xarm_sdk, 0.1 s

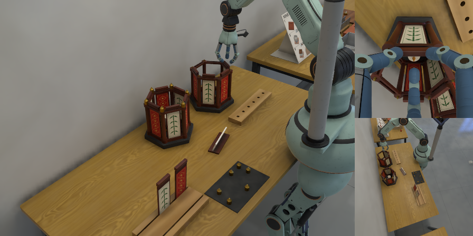R 536 -129 230, 3 3 -100, -49 87 1, 36, tips 0 -27 147, 24 15 146, -20 12 147. Base. Camera -390 1222 1069, 55 -59 -59, -75 -66 -4
arm.set_servo_cartesian([536.1, -129.0, 229.6, 179.4, 2.3, -150.4])
arm.set_gripper_position(218)
arm.move_thumb(0.0, -27.2, 146.9)
arm.move_index(23.9, 15.0, 146.4)
arm.move_middle(-19.7, 12.1, 146.6)
base.move(0.0, 0.0, 0.0)

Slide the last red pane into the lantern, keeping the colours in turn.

arm.set_servo_cartesian([526.7, -106.4, 251.3, 179.3, 2.4, -152.2])
arm.set_gripper_position(240)
arm.move_thumb(0.0, -29.0, 146.8)
arm.move_index(23.6, 14.2, 146.4)
arm.move_middle(-25.0, 14.7, 146.6)
base.move(0.0, 0.1, 0.0)
